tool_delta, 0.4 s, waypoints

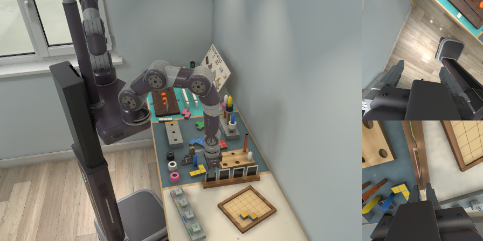R 98 1096 1008, -1 100 0, 17 1 -99, 21. L -514 845 1749, 0 100 0, 54 0 -84, 94. Base. Camera 1978, -2 61 79, 100 4 0

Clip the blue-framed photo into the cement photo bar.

R500500501500501499490 L500500500 B500500500
